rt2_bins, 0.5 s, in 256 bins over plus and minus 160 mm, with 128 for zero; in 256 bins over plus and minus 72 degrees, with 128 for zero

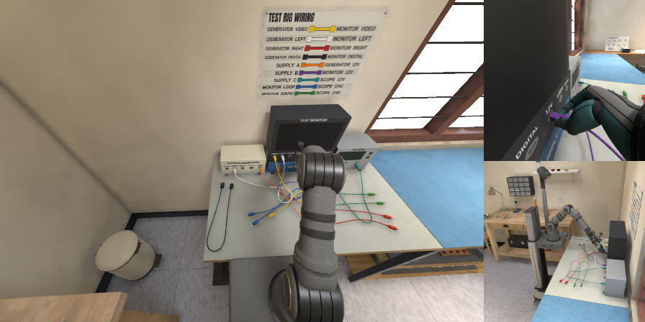R 612 -235 135, 73 -3 -68, -3 -100 0, 0, tips 11 32 104, 13 49 105, 6 37 53. Base. Head -3 45. Camera 19 154 718, 71 -4 -71, -5 -100 0

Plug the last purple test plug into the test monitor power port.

0 124 128 128 128 128 128 255 128 128 128 128 128 128 128 128 128 128 128 128 128 128
